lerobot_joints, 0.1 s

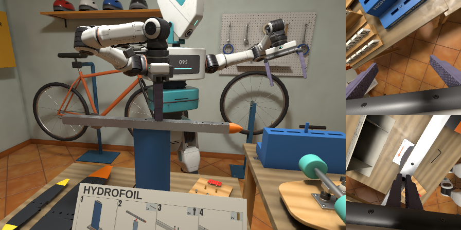R joints 116 47 -108 86 -72 93 141, 507 -293 401, 0 1 -100, -97 25 0, 9. L joints 125 72 -97 108 -87 99 -25, 458 392 481, 34 8 -94, -80 -50 -33, 128. Torso joints 377. Base. Camera 1102 -547 588, -86 44 -27, 46 89 1
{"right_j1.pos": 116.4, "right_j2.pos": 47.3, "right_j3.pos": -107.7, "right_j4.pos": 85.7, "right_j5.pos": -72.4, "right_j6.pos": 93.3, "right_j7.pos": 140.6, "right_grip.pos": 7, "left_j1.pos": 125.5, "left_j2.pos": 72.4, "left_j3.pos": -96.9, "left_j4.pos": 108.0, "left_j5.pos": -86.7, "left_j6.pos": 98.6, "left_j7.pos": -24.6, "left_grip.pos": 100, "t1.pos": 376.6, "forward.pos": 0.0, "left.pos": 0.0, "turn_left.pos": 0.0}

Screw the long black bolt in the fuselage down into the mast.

{"right_j1.pos": 116.8, "right_j2.pos": 47.0, "right_j3.pos": -108.3, "right_j4.pos": 85.5, "right_j5.pos": -72.0, "right_j6.pos": 93.2, "right_j7.pos": 155.7, "right_grip.pos": 19, "left_j1.pos": 125.5, "left_j2.pos": 72.4, "left_j3.pos": -96.9, "left_j4.pos": 108.1, "left_j5.pos": -86.7, "left_j6.pos": 98.6, "left_j7.pos": -24.6, "left_grip.pos": 100, "t1.pos": 376.5, "forward.pos": 0.1, "left.pos": 0.0, "turn_left.pos": 0.0}
